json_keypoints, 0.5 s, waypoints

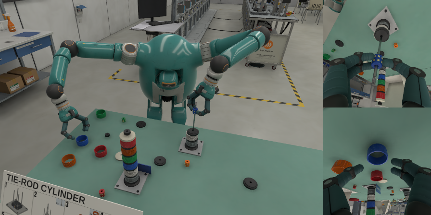R 495 -447 58, 20 37 -91, -87 50 1, 60, tips 0 -39 137, 12 38 138, -12 38 139. L 517 108 210, 8 -35 -93, 85 51 -12, 14, tips 0 18 129, 12 -13 130, -12 -14 131. Base. Camera 1316 -42 746, -84 0 -54, 0 100 1
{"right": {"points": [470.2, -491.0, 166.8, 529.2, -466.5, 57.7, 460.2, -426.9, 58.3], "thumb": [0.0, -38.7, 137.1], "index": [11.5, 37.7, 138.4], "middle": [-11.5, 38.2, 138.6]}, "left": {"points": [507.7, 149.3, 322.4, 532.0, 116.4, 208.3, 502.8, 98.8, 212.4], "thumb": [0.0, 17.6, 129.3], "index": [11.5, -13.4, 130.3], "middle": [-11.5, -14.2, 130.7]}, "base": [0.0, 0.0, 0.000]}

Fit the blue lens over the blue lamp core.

{"right": {"points": [470.4, -491.0, 166.7, 529.5, -466.5, 57.6, 460.1, -426.8, 58.3], "thumb": [0.0, -38.8, 137.3], "index": [11.5, 37.4, 138.6], "middle": [-11.5, 37.8, 138.6]}, "left": {"points": [507.7, 149.7, 226.1, 526.1, 112.9, 112.9, 509.1, 102.7, 115.3], "thumb": [0.0, 13.5, 127.8], "index": [11.5, -9.8, 128.5], "middle": [-11.5, -10.4, 129.3]}}
